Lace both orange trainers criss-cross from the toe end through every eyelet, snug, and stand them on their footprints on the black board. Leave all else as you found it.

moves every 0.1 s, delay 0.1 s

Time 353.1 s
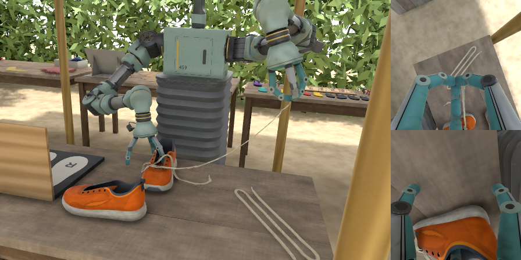C518 R458626540513599490592492537142t500418646i571541646m429541646e396584588 L565543457533593484490486401000t500505634i505495634m493495635e584505523

hold
Rm501498501
Rm502499502 L499498502
hold
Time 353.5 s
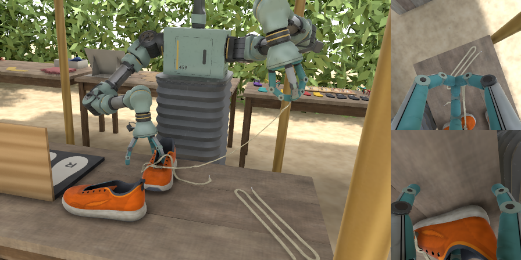C518 R458626540513599490592492537142t500418646i571541646m429541646e396584588 L565543457533593484490486401000t500505634i505495634m493495635e584505523

hold
hold
hold
hold
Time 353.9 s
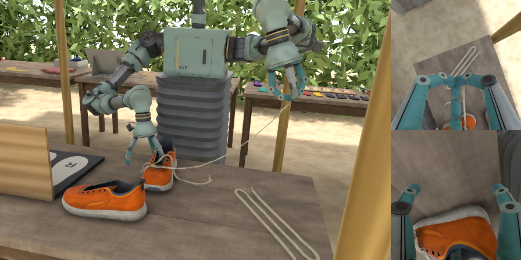C518 R458626540513599489592492537142t500418646i571541646m429541647e396584588 L565543457533593484490486401000t500505634i505495634m493495635e584505523

R500501501
Rm501498500
hold
hold
